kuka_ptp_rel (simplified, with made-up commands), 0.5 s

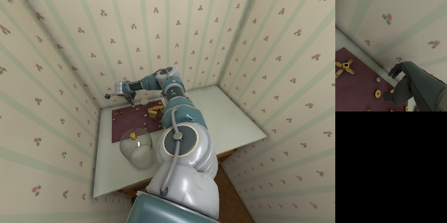R joints 67 69 -90 70 47 -62 72, 522 -593 97, -18 -11 -98, 56 -83 -1, 46, tips 15 17 124, 23 77 125, 6 77 125, -10 40 66, -21 39 60. Torso joints 814. Base. Head -73 49. Camera 77 -81 693, 20 -63 -75, -95 -30 0

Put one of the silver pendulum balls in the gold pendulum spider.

PTP_REL {A1 -2.42, A2 -9.42, A3 1.72, A4 -15.49, A5 2.19, A6 -3.43, A7 8.56}
GRIP(46.1)
